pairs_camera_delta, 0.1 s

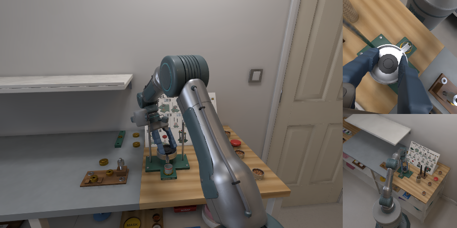R -36 167 800, 31 95 -8, -81 22 -54, 50. Base. Camera 515, -1 -94 -35

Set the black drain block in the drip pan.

position x=+1 y=-26 z=-10 rotation rx=+0.3 ry=+0.4 rz=+0.4 grip=+1 | base forward=+0 left=+0 turn_left=+0.0
